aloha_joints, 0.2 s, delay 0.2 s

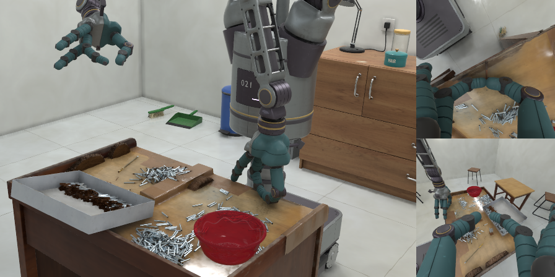R joints 47 37 19 110 57 48 -59, 691 -217 389, 43 82 -38, 89 -45 6, 21, tips 0 -27 232, 37 165 206, 0 23 234, -37 165 206. L joints -12 70 -43 111 76 22 160, 542 317 3, -3 -4 -100, 49 87 -5, 0, tips 0 15 208, 37 -147 220, 0 -9 211, -37 -148 219. Torso joints 171. Camera 1824 1073 757, -74 -57 -35, -62 78 3
[-0.213, 1.218, -0.746, 1.931, 1.332, 0.390, 2.797, 0.00, 0.000, 0.015, 0.208, 0.037, -0.147, 0.220, 0.000, -0.009, 0.211, -0.037, -0.148, 0.219, 0.821, 0.650, 0.337, 1.928, 1.000, 0.839, -1.022, 0.11, 0.000, -0.027, 0.232, 0.037, 0.165, 0.206, 0.000, 0.023, 0.234, -0.037, 0.165, 0.206, 0.171]

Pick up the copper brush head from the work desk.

[-0.219, 1.212, -0.751, 1.937, 1.326, 0.392, 2.803, 0.00, 0.000, 0.013, 0.206, 0.037, -0.133, 0.228, 0.000, -0.004, 0.208, -0.037, -0.134, 0.227, 0.821, 0.650, 0.337, 1.928, 1.000, 0.839, -1.022, 0.11, 0.000, -0.026, 0.232, 0.037, 0.164, 0.206, 0.000, 0.024, 0.234, -0.037, 0.164, 0.206, 0.171]
